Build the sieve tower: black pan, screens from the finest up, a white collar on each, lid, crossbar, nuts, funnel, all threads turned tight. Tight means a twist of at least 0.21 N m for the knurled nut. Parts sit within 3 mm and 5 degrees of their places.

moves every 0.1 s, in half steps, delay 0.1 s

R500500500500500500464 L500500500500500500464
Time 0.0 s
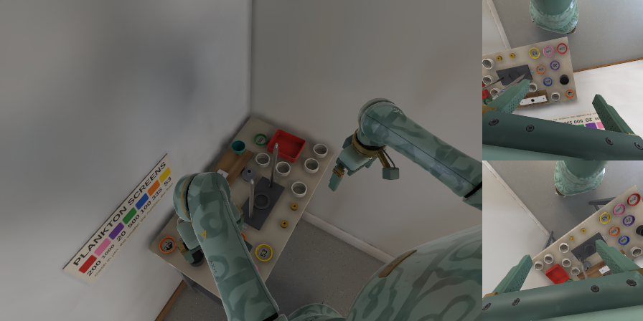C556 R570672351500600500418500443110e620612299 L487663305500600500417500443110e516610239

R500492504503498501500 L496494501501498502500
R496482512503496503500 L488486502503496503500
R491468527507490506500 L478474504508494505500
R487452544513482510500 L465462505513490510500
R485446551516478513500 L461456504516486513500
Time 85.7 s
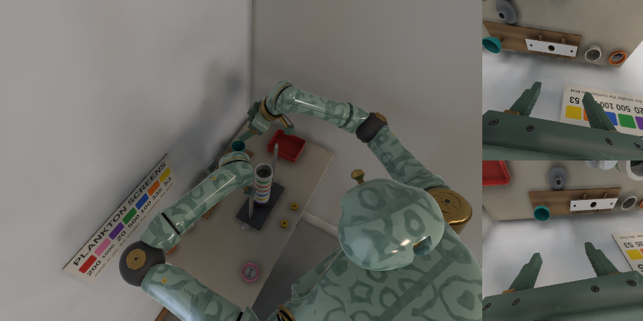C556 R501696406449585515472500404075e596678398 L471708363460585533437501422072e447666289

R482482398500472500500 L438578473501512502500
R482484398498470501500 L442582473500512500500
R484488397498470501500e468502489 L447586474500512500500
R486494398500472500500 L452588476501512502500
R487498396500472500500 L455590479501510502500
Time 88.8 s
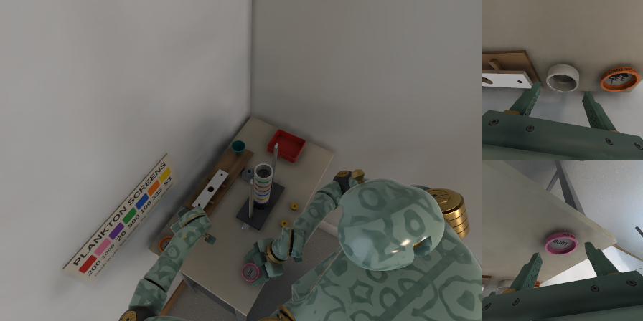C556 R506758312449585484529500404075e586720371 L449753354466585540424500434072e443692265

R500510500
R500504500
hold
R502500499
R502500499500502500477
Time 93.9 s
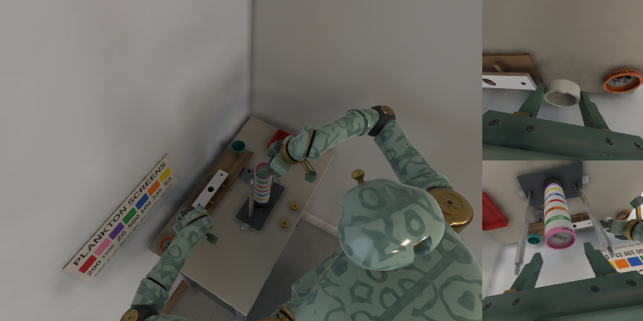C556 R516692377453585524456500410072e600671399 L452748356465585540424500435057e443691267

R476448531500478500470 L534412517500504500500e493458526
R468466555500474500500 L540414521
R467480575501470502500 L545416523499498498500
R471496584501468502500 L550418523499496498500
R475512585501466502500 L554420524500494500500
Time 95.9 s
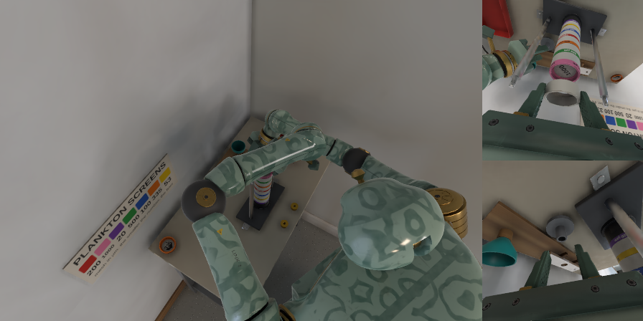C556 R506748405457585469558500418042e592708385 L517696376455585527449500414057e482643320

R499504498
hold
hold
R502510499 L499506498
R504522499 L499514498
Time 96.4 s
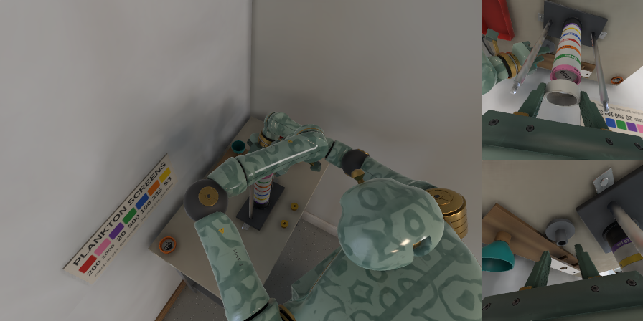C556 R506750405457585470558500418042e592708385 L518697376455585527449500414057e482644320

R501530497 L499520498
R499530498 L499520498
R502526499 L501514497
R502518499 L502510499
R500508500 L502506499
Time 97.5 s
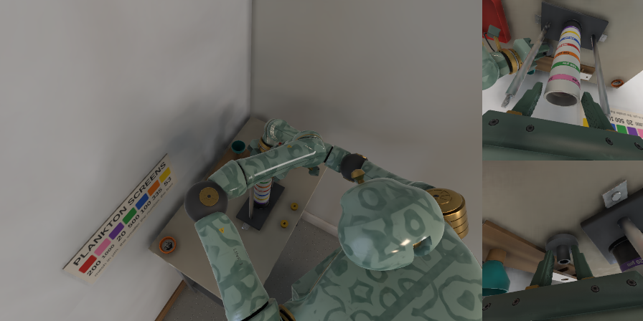C556 R506757405457585470558500418021e591711383 L517702375455585527449500414072e482646321

hold
R501492497 L509498495500504500500
R501480497500500500494 L522496485499508498500
R502462499 L543494468499514496500
R500442500 L565496451496522495500
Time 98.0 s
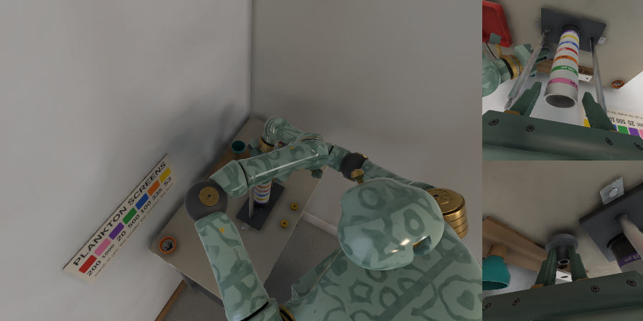C556 R506753405457585470558500418021e592710384 L522701372458586529444500417072e483645321

R500426500500502500500 L566504442495526493500
R499416503500506500500 L548516441495526491500e493492494
R497414503498512501500 L514528443493526492490e470514488
R495412504498520501500 L480538448491528493500
R494414507500526500500 L454544454491530493500
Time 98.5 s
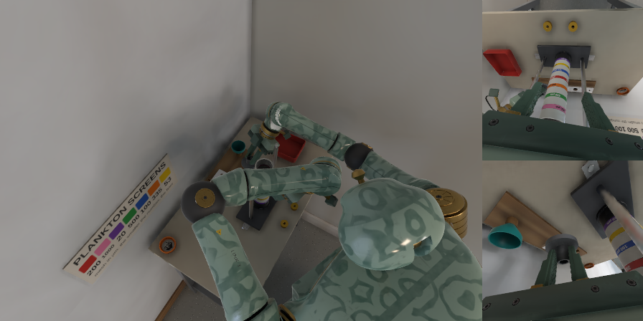C556 R506731406454585474549500413021e594702389 L530707357471590533425500434062e476647318

R493418509500528500500e502472516 L442544460491532493500
R493422509498528501500 L436540467490534495500
R493426509498528501500 L434538474490534495500
R492428507500528500500 L435536482490534495500e432580425
R490430506500528500500 L434536489488534496500e448576426
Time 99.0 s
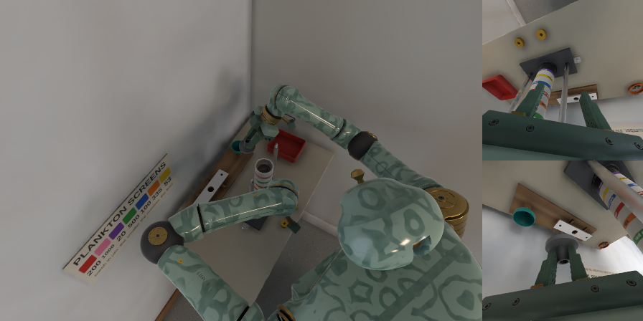C556 R504710409448585487524500403021e594693393 L513718349488594531408501461062e454668301

R490432506500530500500 L431536499489534498500
R490434502500530500500 L431538505489536498500
R492434490500530500500 L433538515489536500500
R494436474500528500500 L435536525489534500500
R501446459500528500500 L439534537487534501500
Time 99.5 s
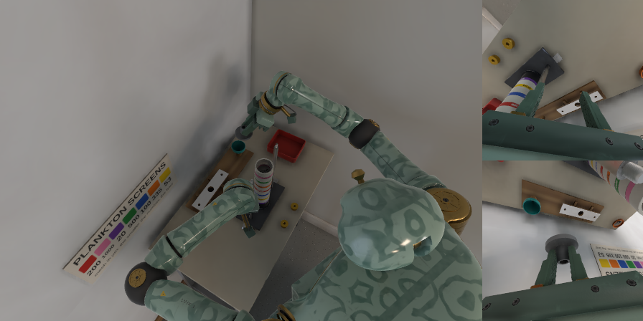C556 R501692407447585503495500400021e592681396 L494729352499598522400500493062e447682286

R508458448498530501500 L445534545487536501500
R513470439498530501500 L446534555488536502500
R519478433500528500500e502474506 L449534563489534504500
R527488432499528498500 L451534568489534504500
R537496430497530499500 L454536576490534506500
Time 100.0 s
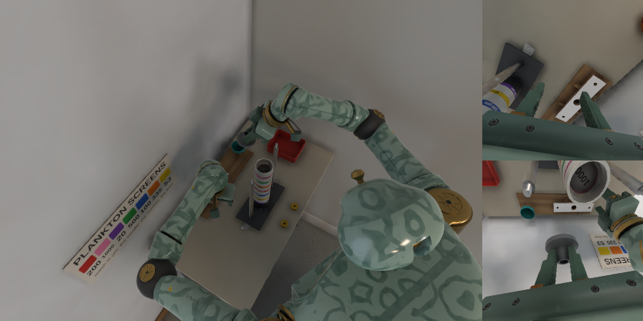C556 R505684391450584518468501405021e594673398 L479739368503600509403501526062e453688295

R547504432497528499500 L458540579491534505500
R553514443497524499500 L462546579491532505500
R547518456497518499500 L472546565494526507500
R532516472499512498500 L484538543498516505500
R517510483e502498499 L493524522500508504500
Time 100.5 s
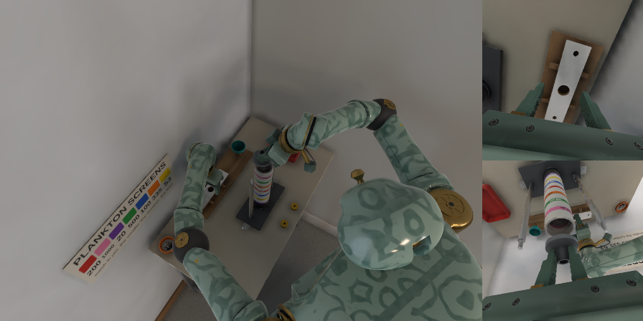C556 R516687377454585527449500414021e598665399 L470751385501600500413501550062e471690313

Re500506500 L500508511501504504500
L502498506
hold
hold
hold
hold
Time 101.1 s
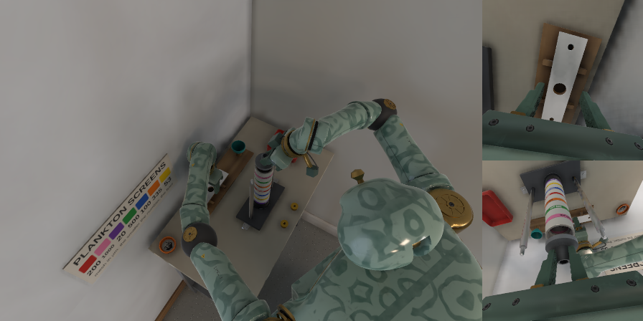C556 R517688376455585527449500414021e598666399 L470752387500600500414500551062e473690314

L502498499
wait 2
L502498499
Le494484502
Le491472504
L500496500e493468505
Le495470504
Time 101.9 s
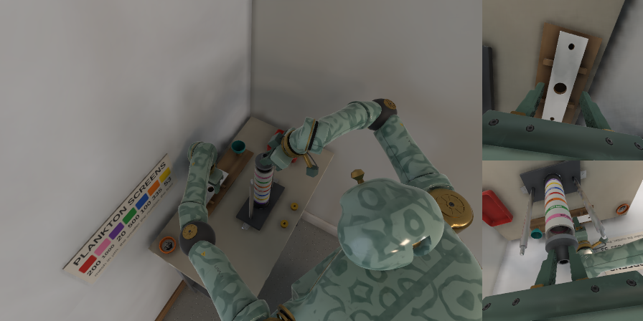C556 R517688376455585527449500414021e598666399 L470753387500600500414500551062e472685315

Le496470506
Le498470507
Le500472506
hold
L500498500
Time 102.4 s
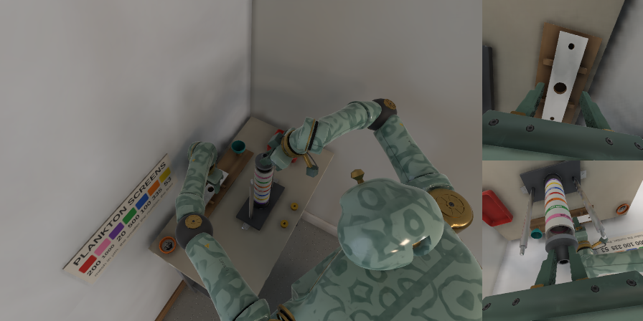C556 R517688376455585527449500414021e598666399 L470752387500600500414500551062e472678317

hold
hold
hold
R502506499 L506506498500502500500
R502514499 L509514496
R501518497 L507518497500502500500
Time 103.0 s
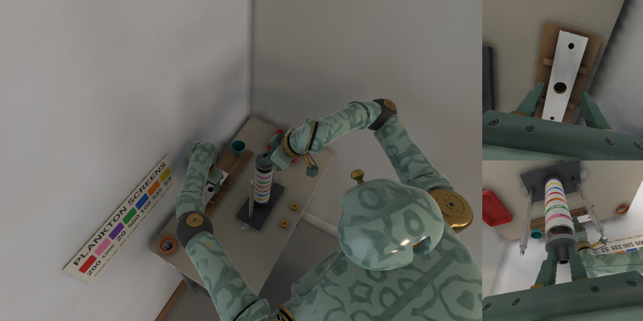C556 R517689376455585527449500414021e599667399 L470753387500600500414500552062e472679317

R501518497500502500500 L503518497
R502514499 L499516498
R502510499 L500510500
hold
L502500499
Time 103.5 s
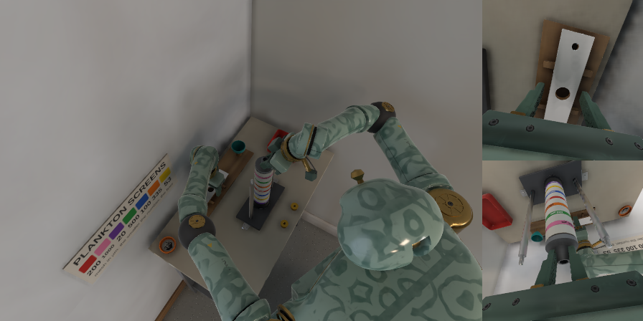C556 R517693376455585527448500415021e599669399 L471758386500600500415500552062e473681317

R499500498
hold
hold
hold
L499500498
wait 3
R502498499500500500519 L500498500500500500474
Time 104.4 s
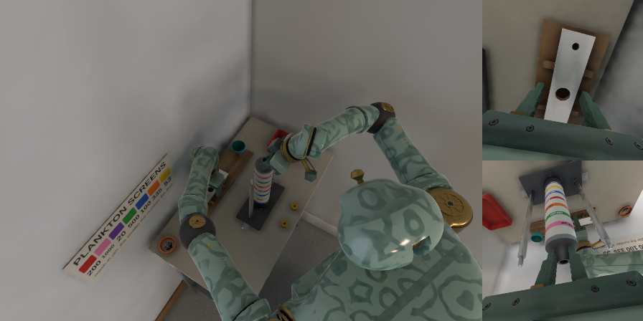C556 R517693376455585527448500415021e599670399 L471758386500600500415500552062e473682317

hold
hold
hold
R496492500 L502492499
R487480501499500498500 L502480499
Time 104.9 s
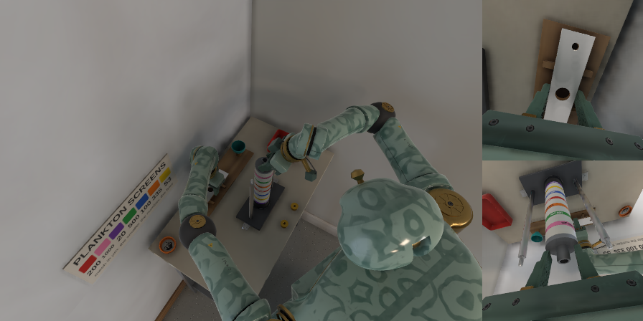C556 R517693376455585527448500415040e599669399 L471758386500600500415500552043e473681317

R479468508496498495500 L503456497
R472458517495498491500 L507432491e471448486
R480460536494496490500 L516418487500502500500
R497472559493494488500 L526416484
R517494577492494484506e514506503 L534416482500504500500
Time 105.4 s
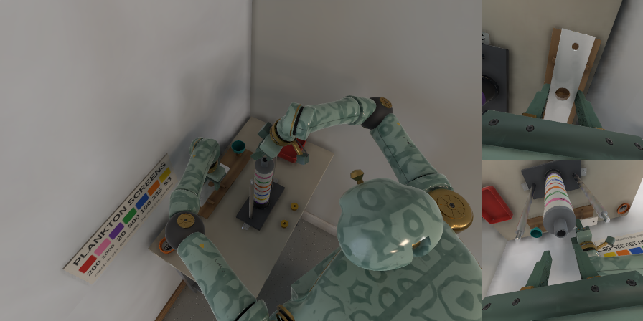C556 R512684385462590521451500413040e595663398 L474741384499600500415499553043e466669313

R531516585490492480500e519516505 L538414481
R533538579489492478500e517522504 L534412478499502498500
R532560571489494476500e510528503 L531410475499502498500
R528574560489496476500e500532500 L529408476
R523584549491500476500e492534497 L530410478
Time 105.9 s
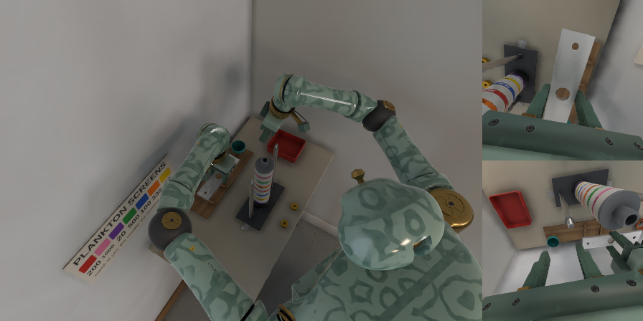C556 R520696405481598508457499410046e598669399 L483717378500600501416499555043e462653308

R519588542491504478500e485534495 L531410481
R516590535492506479500e482538492 L533410485499498498500
R512592530493506483500 L535410491499496498500
R510594526495508487500 L539410500500496500500
R508594521497508493500 L542420514498496501500
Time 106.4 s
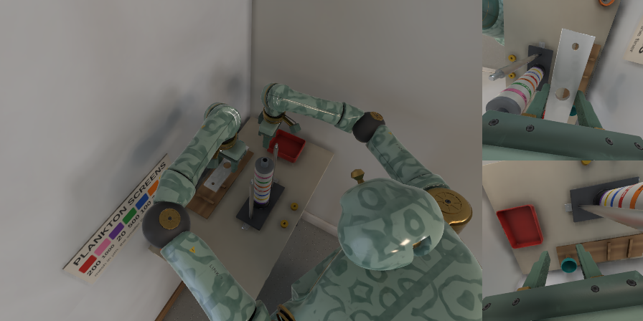C556 R524722415499600500452499412046e594680397 L491693375500600501415500553043e466638306

R507594517499506498500 L543434528
R502580510501504502500 L535456536500498500500
R500554504 L525478531
R498530501503502501500 L514490520
R499510498
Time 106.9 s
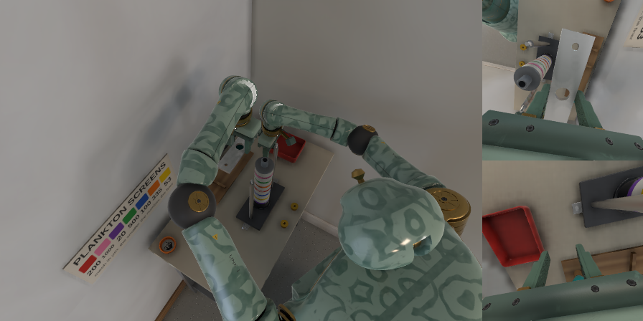C556 R525741418500600499449499414046e593690394 L500683383500600500414500551043e478634314

L502496499
hold
hold
R500500500 L500500500
Re497498493 L500502500e502494499
R499500498e495492487 Le503488497
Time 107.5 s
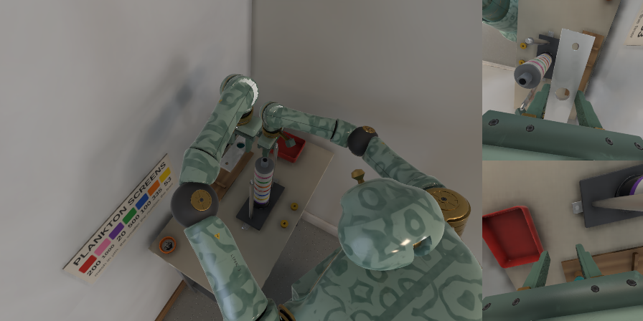C556 R525741418500600500449500414046e593690393 L500683383500600500414500551043e479634314

Re493484483 Le503486497
Re493480481 L501500497e503488497
Re493478481 Le503486497
Re493478481 Le503486497
R502498499e493480483 L499496498e503486497
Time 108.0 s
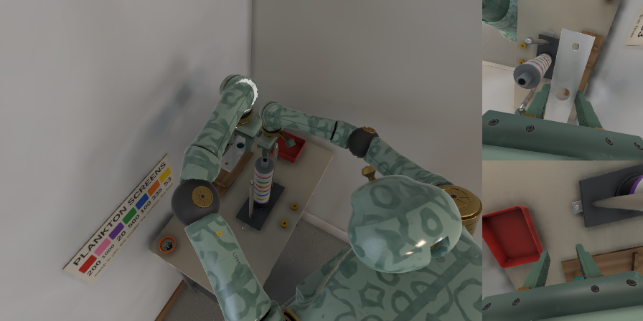C556 R525741418500600500449500414046e591685388 L500683383500600500414500551043e480630313

R502496499e495484487 Le503488497
R499496498e497490493
hold
hold
R502498499
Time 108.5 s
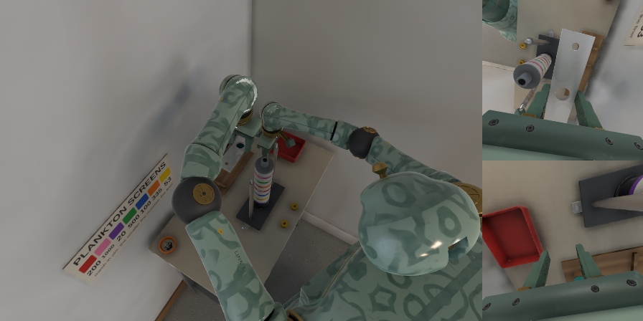C556 R525741418500600500449500414046e590682387 L499683383500600500414500551043e480629313

hold
hold
R500498500 L527496487
L553498477
L568500471500502500500
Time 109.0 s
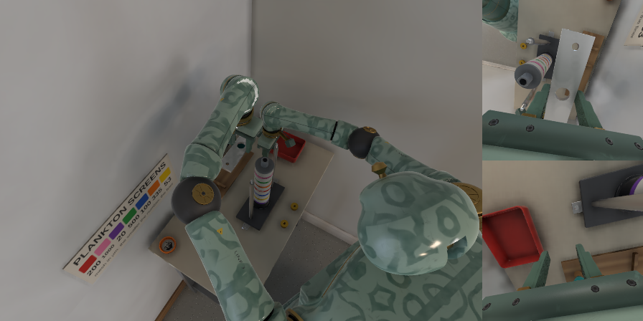C556 R525741418500600500449500414046e590682387 L503683382500600500414500551043e480627312

L570502471
L557510476
L538518483
L520522490
L507522495
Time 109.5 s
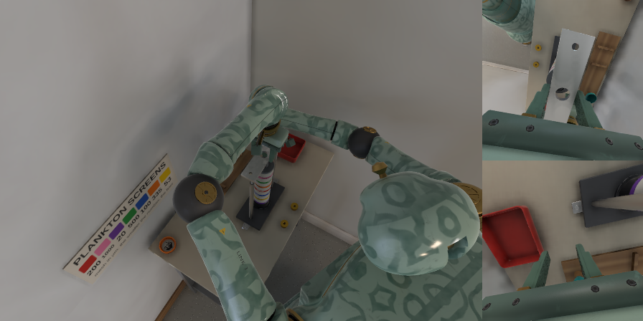C556 R525741418500600500449500414046e590682387 L518687375500600500415500552043e481626312

L501522497
L499522498
L500512500
hold
hold
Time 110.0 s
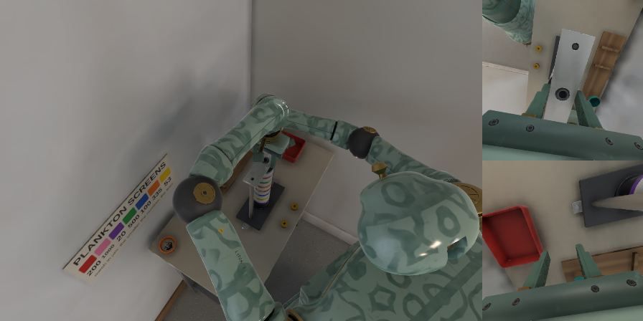C556 R525741418500600500449500414046e590682387 L518692375500600500415500552043e481628313

L501506497
L499514498
L499514498
L500510500500500500517
L502506499
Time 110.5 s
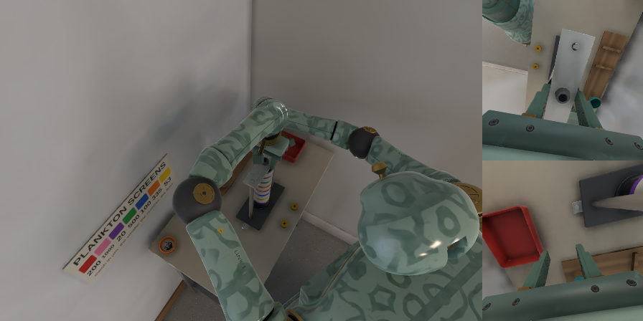C556 R525741418500600500449500414046e590682387 L518695375500600500415500552043e480630313

hold
hold
R502498499 L499496498
R506498498 L500482500
R511496496 L502468499
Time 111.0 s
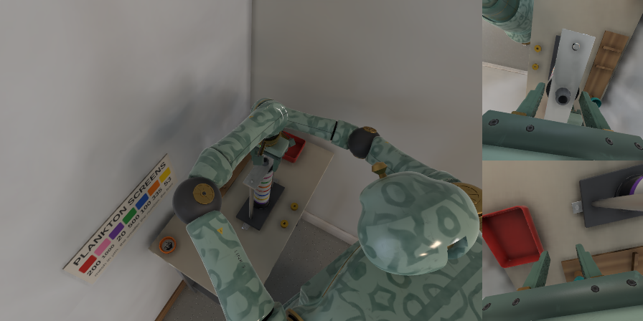C556 R525741418500600500449500414046e591683387 L518694375500600500415500552060e480630313

R521496494 L499460492500496500500
R533496491 L496456480500490500500
R544494487500498500500 L490462457500480500500e479454463
R552494484 L483474434500472500500
R554494479500496500500 L479490424500466500500
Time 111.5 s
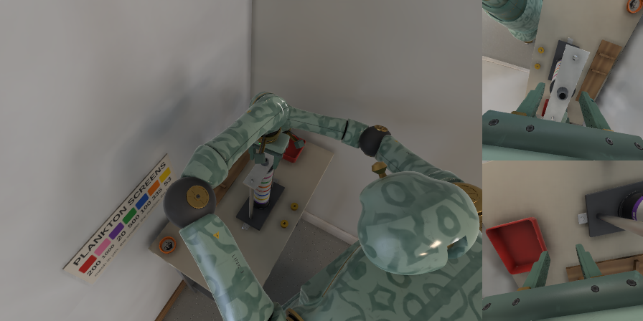C556 R535740415499600500450500414046e603684390 L515684367500600501408500539060e476620306

R553496475 L481508428499466498486
R549498470499498498500 L484524437499466498500
R545500466499496498500 L488538447497466499500
R539500457 L493546455497464499500
R532502451 L497550460499464498500
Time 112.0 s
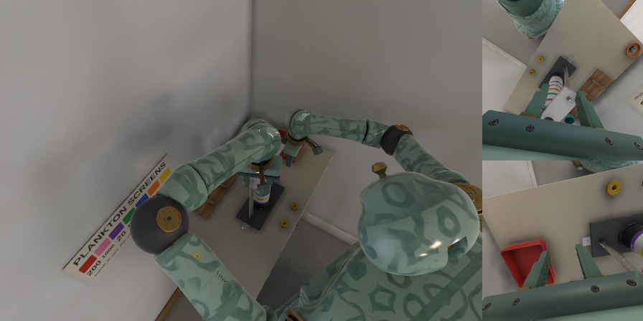C556 R548739406500600501452501412046e619685391 L511692351500600500400500507046e468616296

R525506447 L500552466500466500500
R517508444 L499552470500466500500
R512510442 L501554474500464500500
R508510443497502499500 L501554476499466498500
R504512443 L504556477499466498500
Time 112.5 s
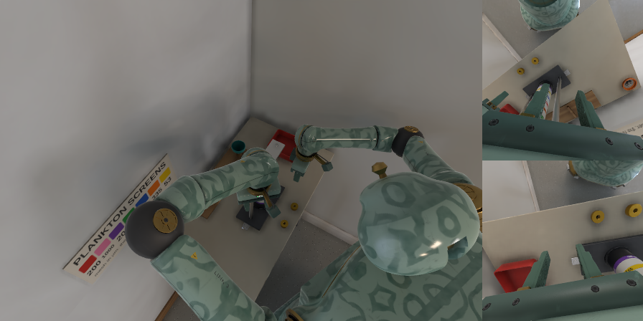C556 R552742391500600501452500412046e624686390 L511707343500600501403501474046e466618295

R497516443500502500500 L504556477500466500500
R492522447500504500500 L507558478500466500500
R490526452 L507560478500466500500
R488532458498502501500 L507562478500466500500
R487536460498502501500 L507566478500466500500e502532523
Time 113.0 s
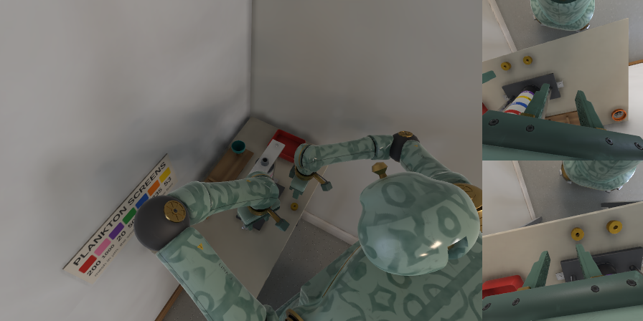C556 R550748377500600500450500414046e622691388 L512724337500600500417500444046e468623301

R490532468500502500500 L508572476499466498500e488556520
R494526474 L508572476499468498500e482570514
R497518482 L504558483500476500500e484560508
R498508488 L505538490501486502500e489544504
L504520494
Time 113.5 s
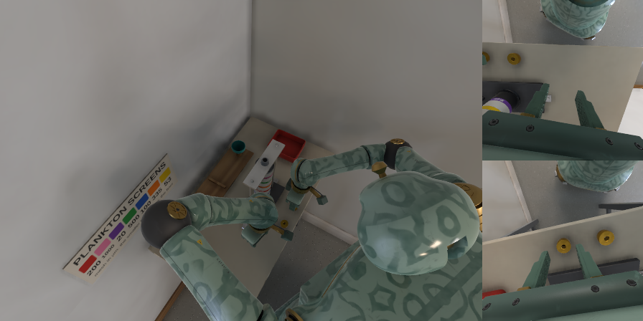C556 R548755371500600500449500414046e619696385 L514740331500600500434500425046e465639305

L502504499502498499500
hold
hold
R500514500
R501530502
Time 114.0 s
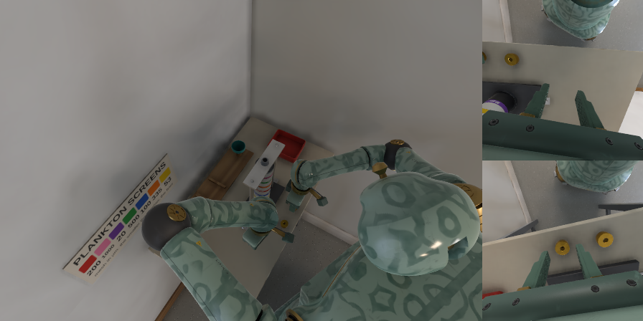C556 R548756371500600500449500414046e619697385 L514741331500600501435501424046e465639304

R500530500
R499522498
R500512500
R500504500
hold
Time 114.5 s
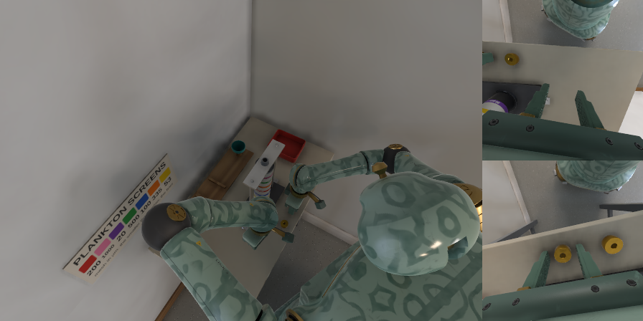C556 R548762371500600500449500414046e619699383 L514741331500600501435501424046e465639304

R499500498500500500475
hold
hold
hold
R502496499
R500484500
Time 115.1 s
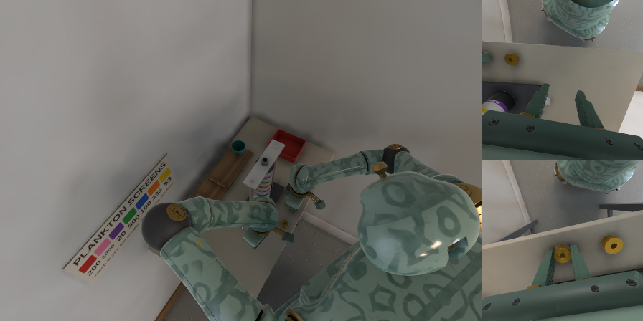C556 R548762371500600500449500414027e619699383 L514741332500600501435501424046e465639304

R498466501
R495440504500498500500
R493418505500494500500
R490406506500488500500e484454525
R488402507499482498500e480450525
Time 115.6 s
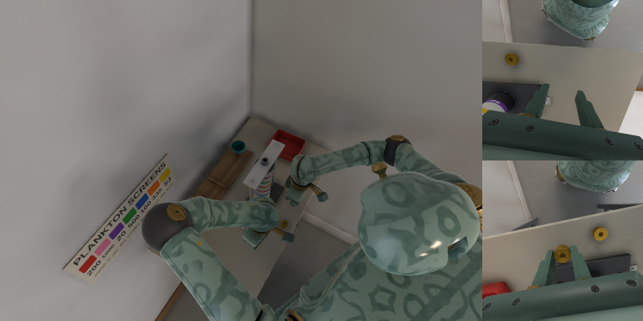C556 R546744372499600500453500412027e617690388 L514741332500600501435501424046e465639304

R488400507499480498500
R488402509500478500500
R487400510500476500500
R485400510499476498500
R483402511499476498500e473436515
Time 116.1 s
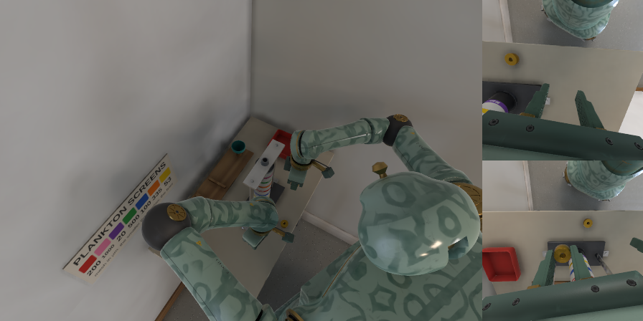C556 R542717375500600500473500404027e611673395 L514741332500600501435501424046e465639304

R481402512500476500500e474438510
R480404514502478499500e472436506
R475406518502480499500
R466418524500484500500
R459432533500486500500
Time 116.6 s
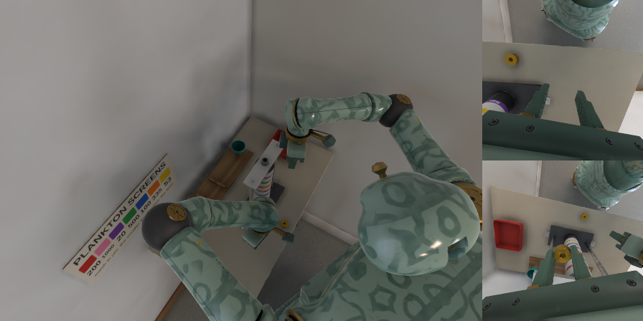C556 R536692380500600500492500400027e603655396 L514741331500600501435501424046e465639304

R450452547501490502500
R446472555501494502500
R455488545
R471496531e469510491
R486500514e485512495
